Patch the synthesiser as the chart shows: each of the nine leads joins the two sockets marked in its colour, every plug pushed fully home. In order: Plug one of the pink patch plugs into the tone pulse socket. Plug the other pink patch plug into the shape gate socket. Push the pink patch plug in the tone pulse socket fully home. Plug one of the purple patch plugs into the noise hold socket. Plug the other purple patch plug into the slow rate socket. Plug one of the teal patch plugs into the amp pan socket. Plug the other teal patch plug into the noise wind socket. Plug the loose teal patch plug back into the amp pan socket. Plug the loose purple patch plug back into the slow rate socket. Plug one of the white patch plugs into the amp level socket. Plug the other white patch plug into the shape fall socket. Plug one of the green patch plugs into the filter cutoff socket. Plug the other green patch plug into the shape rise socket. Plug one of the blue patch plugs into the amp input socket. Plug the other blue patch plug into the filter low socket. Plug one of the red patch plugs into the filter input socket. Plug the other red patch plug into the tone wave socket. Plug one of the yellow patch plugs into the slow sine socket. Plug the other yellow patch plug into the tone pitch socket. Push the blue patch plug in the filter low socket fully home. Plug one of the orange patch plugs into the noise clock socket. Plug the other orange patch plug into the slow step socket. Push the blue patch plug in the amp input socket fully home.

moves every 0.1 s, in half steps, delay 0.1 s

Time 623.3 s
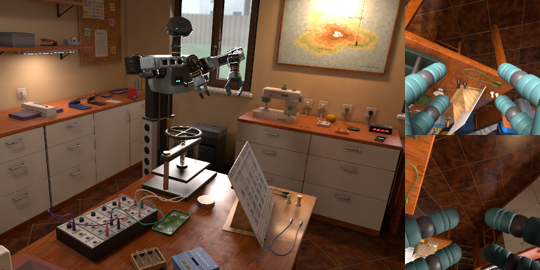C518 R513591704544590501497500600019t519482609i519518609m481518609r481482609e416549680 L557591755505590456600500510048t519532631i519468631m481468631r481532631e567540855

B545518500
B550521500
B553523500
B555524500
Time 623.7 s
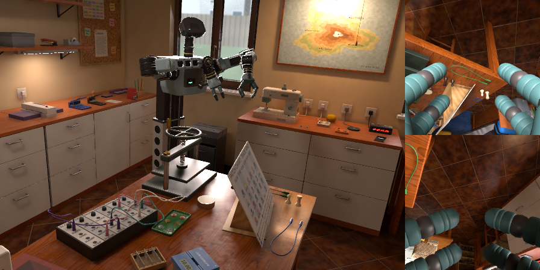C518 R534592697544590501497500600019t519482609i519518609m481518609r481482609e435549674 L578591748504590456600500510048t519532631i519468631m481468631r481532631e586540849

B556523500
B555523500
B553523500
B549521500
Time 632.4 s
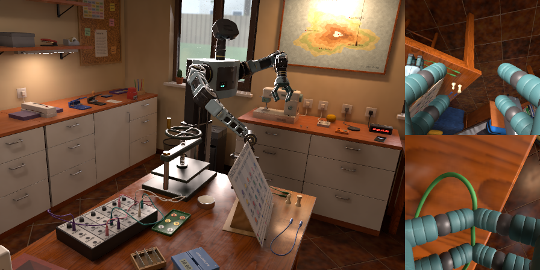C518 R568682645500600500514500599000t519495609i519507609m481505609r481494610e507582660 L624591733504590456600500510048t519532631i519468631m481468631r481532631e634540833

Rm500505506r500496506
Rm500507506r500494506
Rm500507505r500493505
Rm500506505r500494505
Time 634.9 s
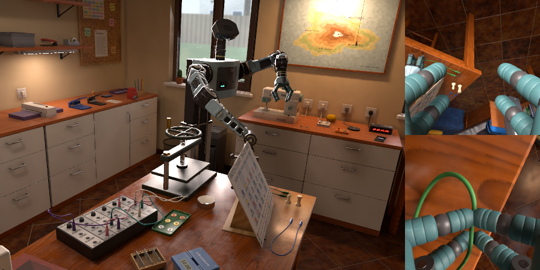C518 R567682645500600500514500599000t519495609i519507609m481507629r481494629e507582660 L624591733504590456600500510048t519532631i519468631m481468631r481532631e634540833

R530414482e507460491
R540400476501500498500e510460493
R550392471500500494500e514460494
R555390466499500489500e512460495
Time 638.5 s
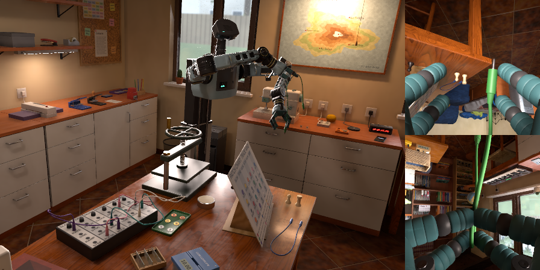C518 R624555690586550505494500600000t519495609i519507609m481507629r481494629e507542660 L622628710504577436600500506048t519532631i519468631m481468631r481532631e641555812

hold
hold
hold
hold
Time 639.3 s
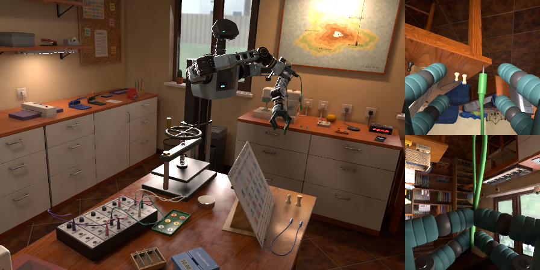C518 R624555690586550505494500600000t519495609i519507609m481507629r481494629e507542660 L622628710504577436600500506048t519532631i519468631m481468631r481532631e641555812

hold
hold
hold
hold
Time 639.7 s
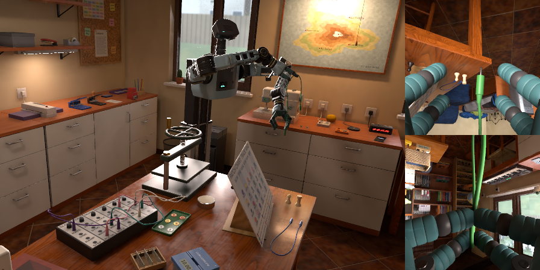C518 R624555690586550505494500600000t519495609i519507609m481507629r481494629e507542660 L622628710504577436600500506048t519532631i519468631m481468631r481532631e641555812

hold
hold
hold
hold
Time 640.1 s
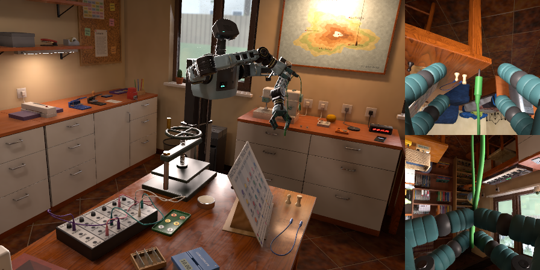C518 R624555690586550505494500600000t519495609i519507609m481507629r481494629e507542660 L622628710504577436600500506048t519532631i519468631m481468631r481532631e641555812

hold
hold
hold
hold
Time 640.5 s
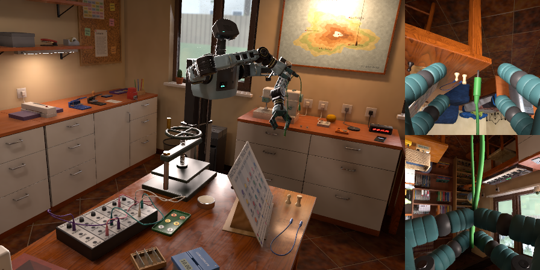C518 R624555690586550505494500600000t519495609i519507609m481507629r481494629e507542660 L622628710504577436600500506048t519532631i519468631m481468631r481532631e641555812

hold
hold
hold
hold
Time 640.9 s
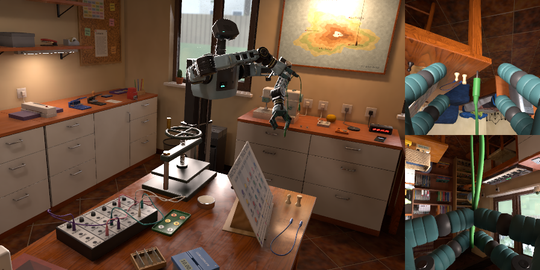C518 R624555690586550505494500600000t519495609i519507609m481507629r481494629e507542660 L622628710504577436600500506048t519532631i519468631m481468631r481532631e641555812

hold
hold
hold
hold
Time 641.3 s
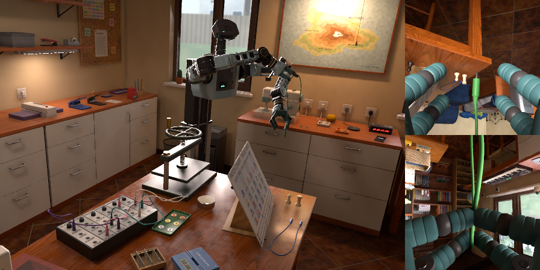C518 R624555690586550505494500600000t519495609i519507609m481507629r481494629e507542660 L622628710504577436600500506048t519532631i519468631m481468631r481532631e641555812

hold
hold
hold
hold
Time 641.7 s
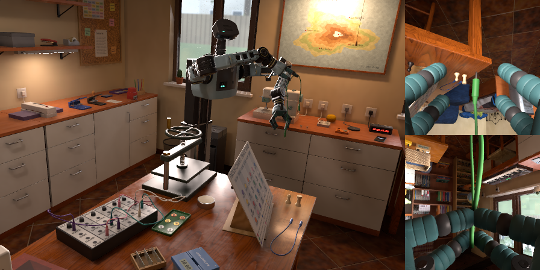C518 R624555690586550505494500600000t519495609i519507609m481507629r481494629e507542660 L622628710504577436600500506048t519532631i519468631m481468631r481532631e641555812

L499498498t500498500i500501500m500501500r500499500
L503500476502502494500t500495500i500510500m500505500r500495500
L507500452503502490500t500495500
L508500436501502488500t500495500i500505500m500505500r500495500
L505498431t500494500i500504500m500505500r500495500e490498426
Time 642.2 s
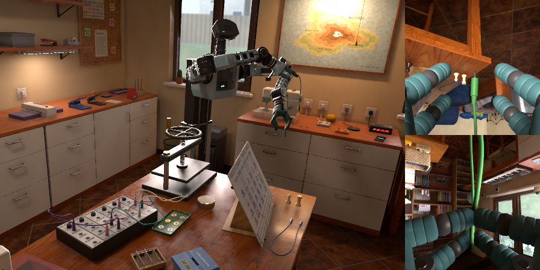C518 R625555690586550505494500600000t519495609i519507609m481507629r481494629e507542660 L623628706505577437600498505038t519528631i519474631m481471631r481529631e641555808

L502498434m500506500r500495500e488496432
L503496438t500496499i500507499m500506499r500494499
L502496449t500489496i500518494m500517494r500482494
L501498461t500501500i500499500m500501500r500499500
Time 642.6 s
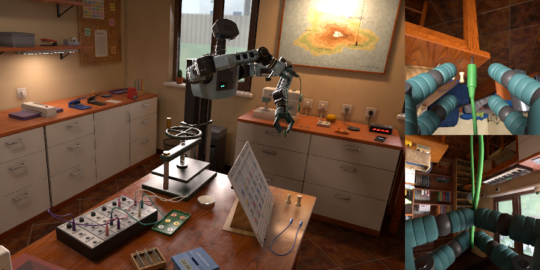C518 R624555690586550505494500600000t519495609i519507609m481507629r481494629e507542660 L624628695507577437600495505028t519522631i519478631m481477631r481523631e639554797

L498498477t500503501i500495501
hold
hold
hold
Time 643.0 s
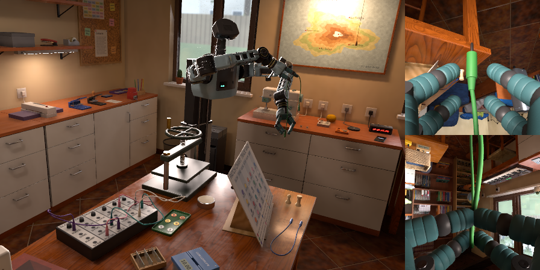C518 R624555690586550505494500600000t519495609i519507609m481507629r481494629e507542660 L624628689507577437600495505026t519522631i519480630m481480631r481521631e638555793

Lt500495500i500504500m500505500r500495500
Lm500505500r500495500
L500500500t500495500m500505500r500495500
Lt500495500i500504500m500505500r500495500
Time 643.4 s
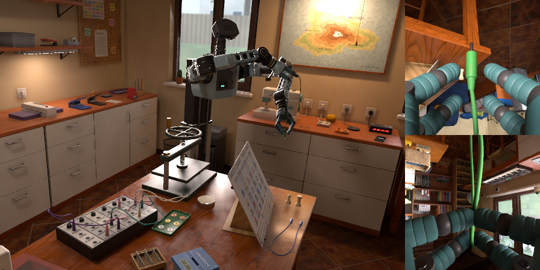C518 R624555690586550505494500600000t519495609i519507609m481507629r481494629e507542660 L624628689507577437600495505020t519518631i519482631m481482631r481518631e638555793

Lt500495500i500504500m500505500r500495500
Lt500495500i500504500m500505500r500495500
Lt500495500i500504500m500505500r500495500
Lt500495500i500504500m500505500r500495500
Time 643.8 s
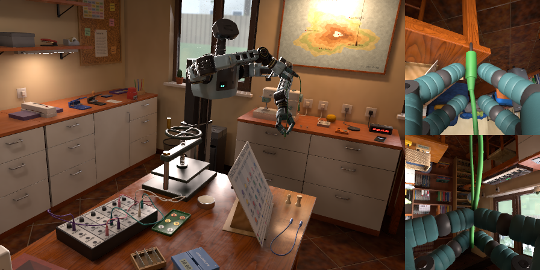C518 R624555690586550505494500600000t519495609i519507609m481507629r481494629e507542660 L624628689507577437600495505010t519512631i519486631m481488631r481513631e638555792

Lt500499500i500499500m500505500r500495500
Lt500501500m500505500r500495500
Lm500505500r500495500
Lt500493498i500509497m500507497r500493497
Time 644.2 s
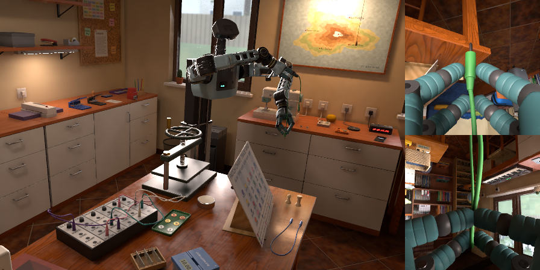C518 R624555690586550505494500600000t519495609i519507609m481507629r481494629e507542660 L624628689507577437600495505010t519511631i519485631m481493631r481508631e638555792

Lt500488495i500517493m500513492r500487492
Lt500485493i500522490m500519488r500481488
hold
Li500521490
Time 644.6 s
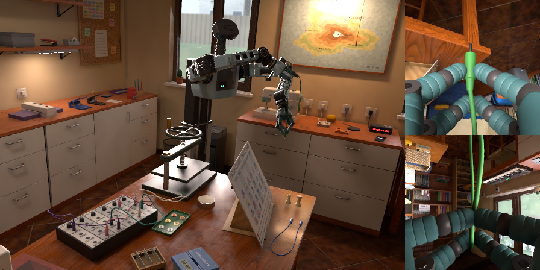C518 R624555690586550505494500600000t519495609i519507609m481507629r481494629e507542660 L624628689507577437600495505004t519508630i519487630m481495630r481506630e638555792

Li500521490r500481490
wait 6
L497498503
L498496508
L497492526
L496486549
L495478576e512482566
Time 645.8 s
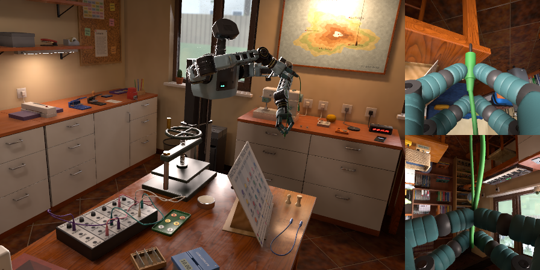C518 R624555690586550505494500600000t519495609i519507609m481507629r481494629e507542660 L624628690507577437600495505004t519508630i519488630m481495630r481506630e638555794

L494472594t500486493i500523489m500520488r500480488
L493468606t500485493i500523488
L491470605502500501500
L491474591i500523488
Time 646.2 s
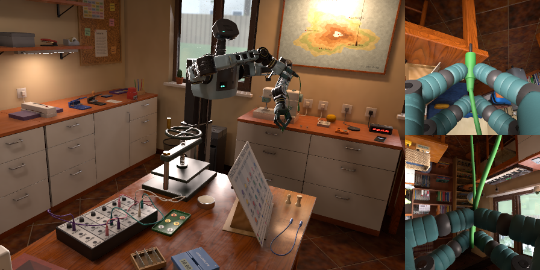C518 R624555690586550505494500600000t519495609i519507609m481507629r481494629e507542660 L624623704508577436600494505004t519508630i519488630m481495630r481505630e640552807

L492480571
L494488542
hold
hold
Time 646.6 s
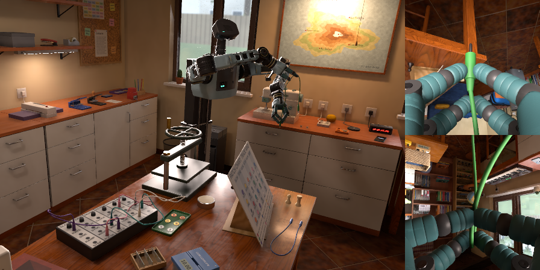C518 R624555690586550505494500600000t519495609i519507609m481507629r481494629e507542660 L623620717508577437600495505004t519508630i519488630m481495630r481505630e640552821

hold
L498498501
hold
Lt500493497i500512495m500511495r500489495
Lt500499500i500499500m500501500r500501500
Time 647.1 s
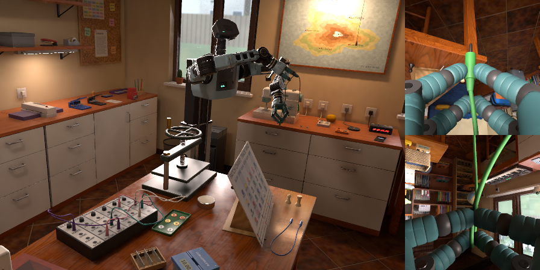C518 R625555690586550505494500600000t519495609i519507609m481507629r481494629e507542660 L623620718508577437600495505004t519508630i519488630m481495630r481505630e640552822

Lt500502500i500498500m500498500r500502500
Lt500504500i500496500m500496500r500504500
Lt500511500i500491500m500488500r500511500
Lt500522500i500479500m500476500r500523500
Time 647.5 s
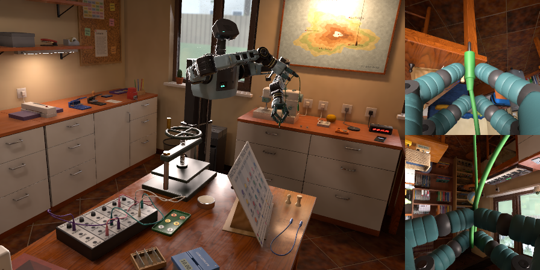C518 R625555690586550505494500600000t519495609i519507609m481507629r481494629e507542660 L623620718507577437600495505009t519510631i519485631m481493630r481508630e640552822

Li500484500
Li500491500m500485500r500514500
hold
Lr500503500
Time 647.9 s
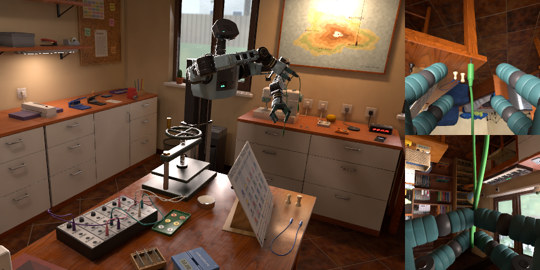C518 R625555690586550505494500600000t519495609i519507609m481507629r481494629e507542660 L623620718507577437600495505047t519531631i519468631m481471631r481529631e640552822

hold
hold
hold
hold
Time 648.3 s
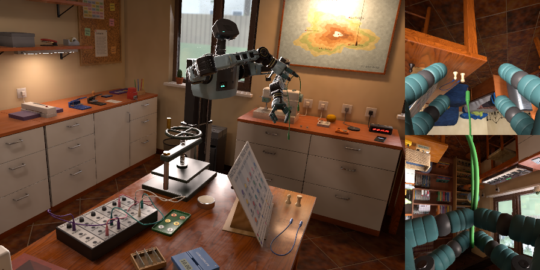C518 R625555690586550505494500600000t519495609i519507609m481507629r481494629e507542660 L623620718507577437600495505048t519532631i519468631m481469631r481532631e640552822

L500506492e502496486
L501516475499500502500e504500470
L504526457498500506500e504504449
L504534443498500508500
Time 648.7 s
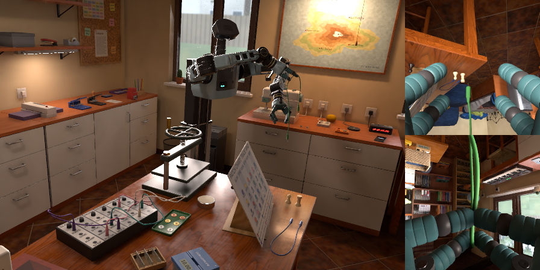C518 R624555690586550505494500600000t519495609i519507609m481507629r481494629e507542660 L623621717507577437600495505048t519532631i519468631m481469631r481532631e640551820

L504536443498498508500
L502530451
L501520467497500503500
L499510483
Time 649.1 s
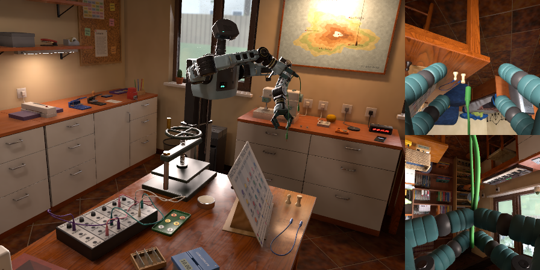C518 R625555690586550505494500600000t519495609i519507609m481507629r481494629e507542660 L624627707504577436600499506048t519532631i519468631m481469631r481532631e640554810

hold
hold
hold
hold
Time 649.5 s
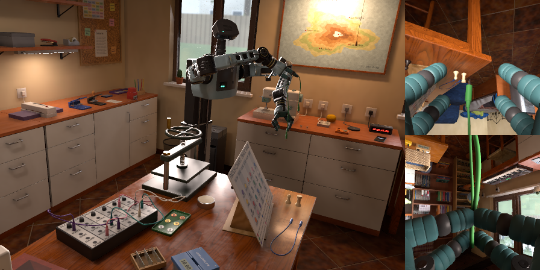C518 R624555690586550505494500600000t519495609i519507609m481507629r481494629e507542660 L624628705503576436600500505048t519532631i519468631m481469631r481532631e640555808

hold
hold
hold
hold
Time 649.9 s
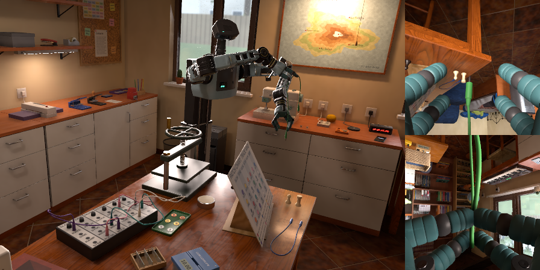C518 R624555690586550505494500600000t519495609i519507609m481507629r481494629e507542660 L624628705503576436600500505048t519532631i519468631m481469631r481532631e641555808

hold
hold
hold
hold
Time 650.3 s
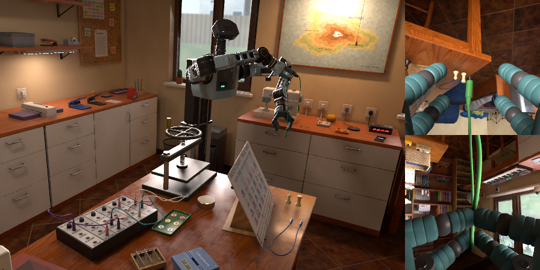C518 R624555690586550505494500600000t519495609i519507609m481507629r481494629e507542660 L624628705503576436600500505048t519532631i519468631m481469631r481532631e641555808

hold
hold
hold
hold
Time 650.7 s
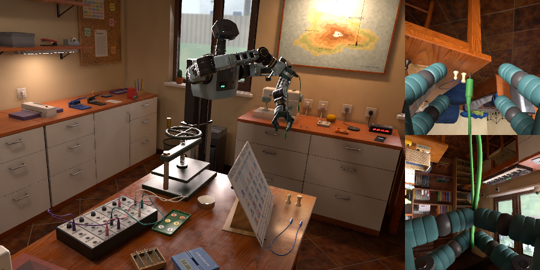C518 R624555690586550505494500600000t519495609i519507609m481507629r481494629e507542660 L624628705503576436600500505048t519532631i519468631m481469631r481532631e641555808

hold
hold
hold
hold
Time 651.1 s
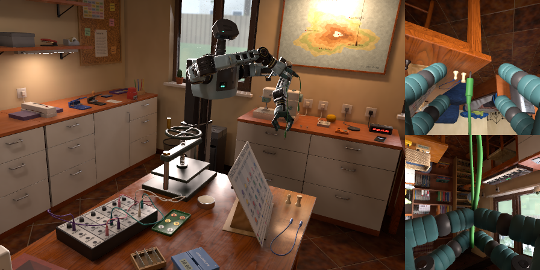C518 R624555690586550505494500600000t519495609i519507609m481507629r481494629e507542660 L624628705503576436600500505048t519532631i519468631m481469631r481532631e641555808

hold
hold
hold
hold
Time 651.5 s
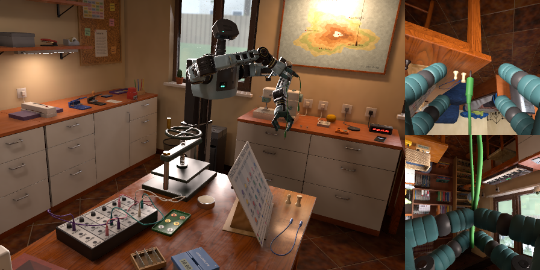C518 R624555690586550505494500600000t519495609i519507609m481507629r481494629e507542660 L624628705503576436600500505048t519532631i519468631m481469631r481532631e641555808

hold
hold
hold
hold
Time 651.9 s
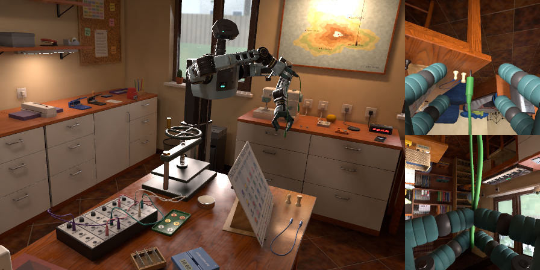C518 R624555690586550505494500600000t519495609i519507609m481507629r481494629e507542660 L624628705503576436600500505048t519532631i519468631m481469631r481532631e641555808

hold
L498500479501498496500t500490500i500505500m500505500r500490500
L496500457500498492500
L494500440500498492500t500495500i500505500r500495500e490498433
L495498438500500494500t500497500i500505500m500505500r500496500
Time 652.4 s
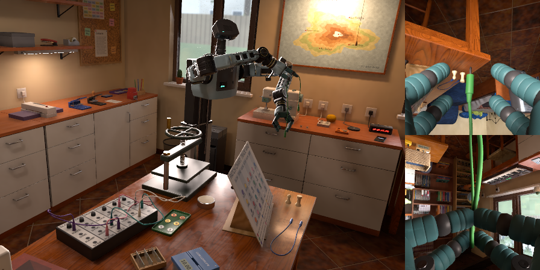C518 R625555690586550505494500600000t519495609i519507609m481507629r481494629e507542660 L624628701506577436600498506036t519524631i519472631m481472631r481524631e640555804

L498498441i500505500m500505500r500498500
L499496446t500499500i500502500m500502500r500500501
L501498454t500495499i500507499m500506499r500493499
L500498465t500499500i500501500m500501500r500499500
